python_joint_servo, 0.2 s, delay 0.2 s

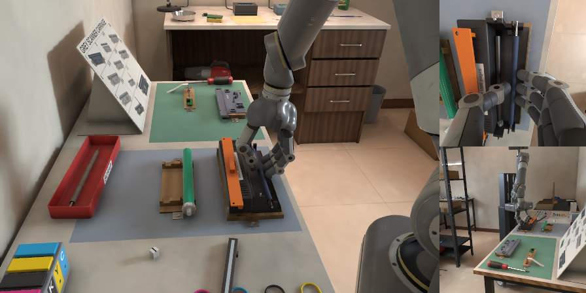R joints 17 21 -29 121 12 47 76, 409 -292 52, 9 4 -99, -88 -46 -10, 10, tips 0 -16 175, 30 17 177, 0 17 178, -30 17 178. Torso joints 682. Camera 219 455 547, 32 -80 -51, -92 -38 2
arm.servo_j([0.304, 0.363, -0.511, 2.119, 0.207, 0.828, 1.335])
arm.gripper.move(0.010)
arm.move_thumb(0.000, -0.016, 0.175)
arm.move_index(0.030, 0.017, 0.177)
arm.move_middle(0.000, 0.017, 0.178)
arm.move_ring(-0.030, 0.017, 0.178)
torso.move(0.682)

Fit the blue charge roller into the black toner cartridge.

arm.servo_j([0.307, 0.326, -0.527, 2.156, 0.187, 0.826, 1.325])
arm.gripper.move(0.014)
arm.move_thumb(0.000, -0.019, 0.176)
arm.move_index(0.030, 0.016, 0.177)
arm.move_ring(-0.030, 0.017, 0.179)
